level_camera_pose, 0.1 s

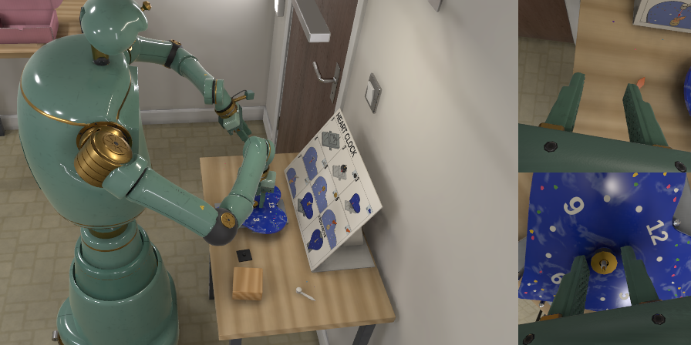R 71 1193 1113, 0 100 0, 99 0 -11, 33. L 44 1132 1351, 54 84 3, 5 0 -100, 40. Base. Camera 1252, 5 69 72, 100 -7 0
R518798528500600500599500489033 L511783588554584503505500400040 B500500500

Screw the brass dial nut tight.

R518798528500600500599500488017
